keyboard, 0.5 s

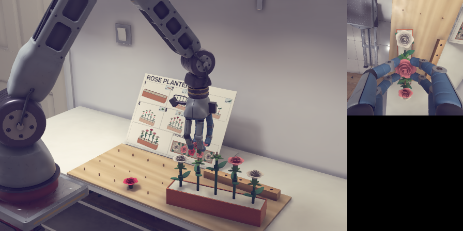R 74 581 1239, 3 100 -2, 41 0 91, 19, tips 19 -17 146, 18 18 145, -18 19 145, -18 -19 145. Base. Camera 802, 0 37 93, 100 0 0

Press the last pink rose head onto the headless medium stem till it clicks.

> a1 f15 x15 ring 0 0 -1
